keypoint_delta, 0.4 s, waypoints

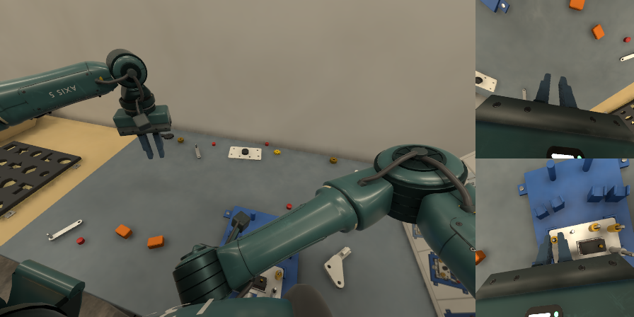R -15 454 186, 14 87 47, 96 0 -29, 13. L -216 318 400, 0 100 -1, -98 0 -20, 18. Base. Head 17 40. Camera 488, 0 64 76, 100 0 0

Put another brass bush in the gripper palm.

R499502500513499496489499504 B500500500 E499500
